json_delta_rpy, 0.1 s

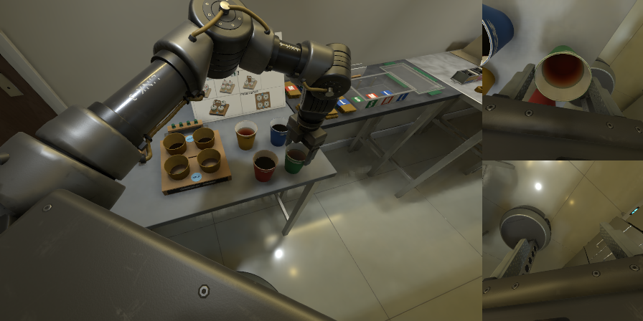R 339 -506 1060, 0 0 -100, 0 -100 0, 110. L 567 17 889, 0 1 -100, -60 -80 0, 83. Base. Head 23 53. Camera 119 29 1379, 56 24 -80, 39 -92 0

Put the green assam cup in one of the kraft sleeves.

{"left": {"grip": 0.73}}
